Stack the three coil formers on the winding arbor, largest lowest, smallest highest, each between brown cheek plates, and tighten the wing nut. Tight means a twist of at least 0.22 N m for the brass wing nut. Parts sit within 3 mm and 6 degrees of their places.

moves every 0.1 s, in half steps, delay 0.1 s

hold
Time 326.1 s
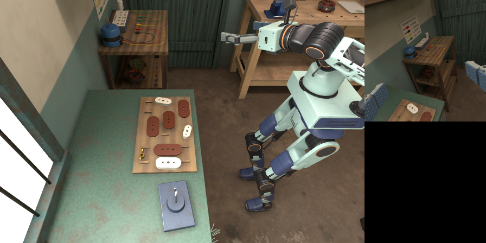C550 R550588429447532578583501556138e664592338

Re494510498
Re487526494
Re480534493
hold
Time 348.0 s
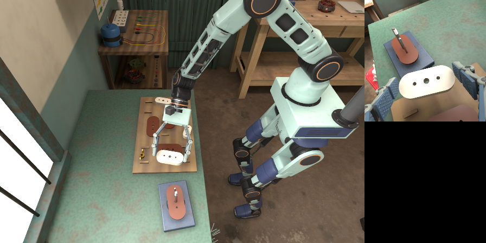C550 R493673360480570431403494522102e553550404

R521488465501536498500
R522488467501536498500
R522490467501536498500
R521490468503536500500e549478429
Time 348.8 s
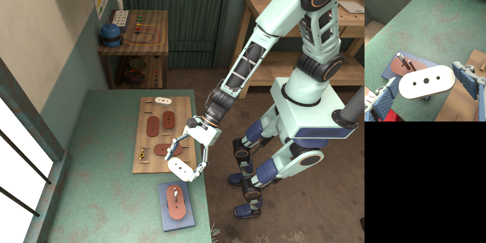C550 R503668344448571452429496570102e573538382

R518488468502538501500e594504406
R518488468502538501500e604512407
R517486467502538501500e611522410
R515484466503538503500e616532417
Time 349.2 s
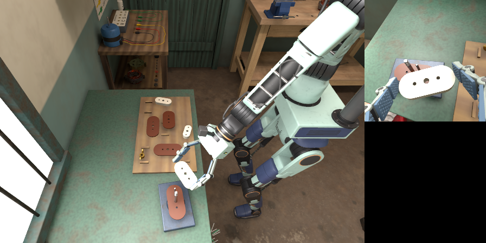C550 R508665337438572469452497588102e593538362

R517486467502536501500e614540426
R514488470500532503500e599542440
R509488476500526503500
R508494484500516503500
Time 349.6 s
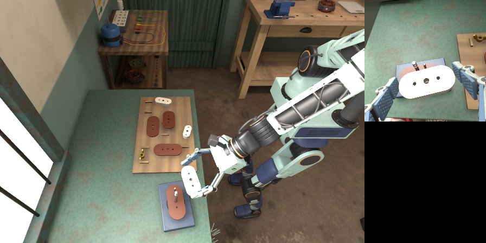C550 R512663330432572487477496597102e616545347

R506496489499510502500
hold
hold
hold
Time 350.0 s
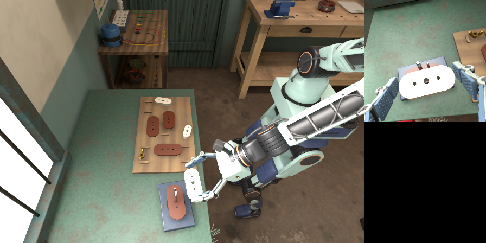C550 R514662327431572492485497599102e623549343

hold
R493500496
R481500492
R465502486
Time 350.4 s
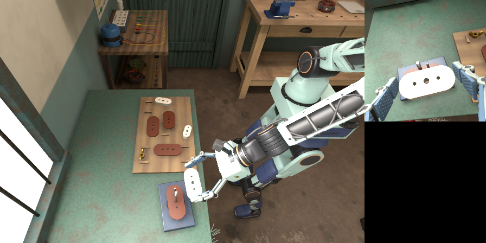C550 R513662327431572492485497599102e623550343

R454502480502498501500
R451504478
R455506479499498502500
R473510488
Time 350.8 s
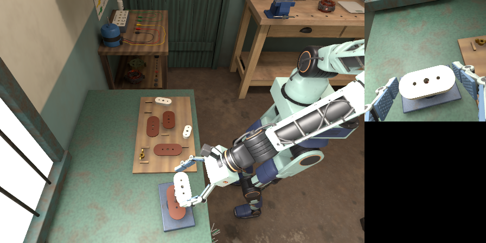C550 R504662323431572493485496599102e616553341

R490514497
R498512499
R500512500
R500508500
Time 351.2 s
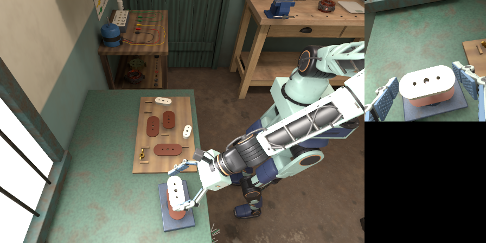C550 R500665322430571492484496599102e612555340

R500506500
hold
hold
hold
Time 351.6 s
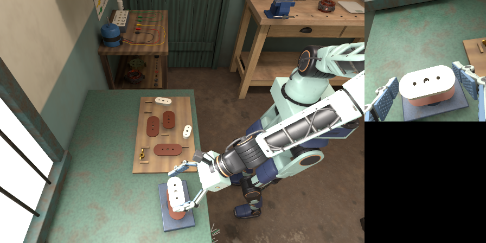C550 R500666322430571492484496599102e611556339

R500504500
R500510500
R500514500
R500516500503500500500
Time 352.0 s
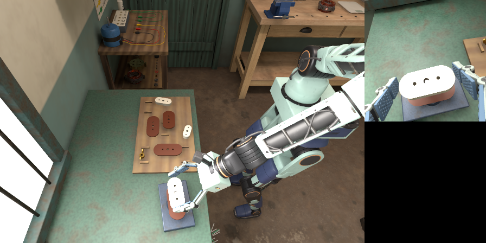C550 R500668322430571491484496599102e611557339

R500526500
R500534500
R499544502
R499552502
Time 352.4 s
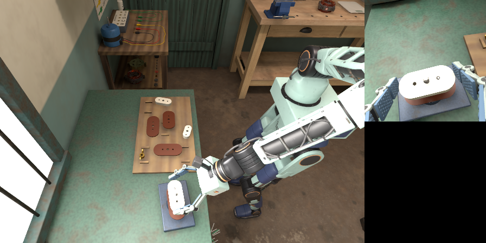C550 R500674322430571492484495599102e610561336

R500546500
R500530500
R499518502
R499512502
